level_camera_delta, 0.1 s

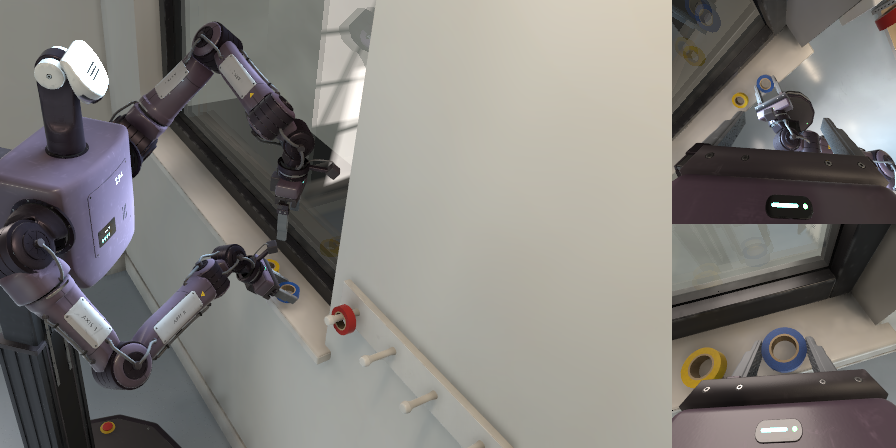R -1 1102 1223, 70 65 28, 37 0 -93, 61. L -13 831 1159, 0 100 0, -19 0 -98, 110. Camera 1146, 7 58 81, 99 -11 0

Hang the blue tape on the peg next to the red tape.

R496455482508502492491 L500500500500500500500
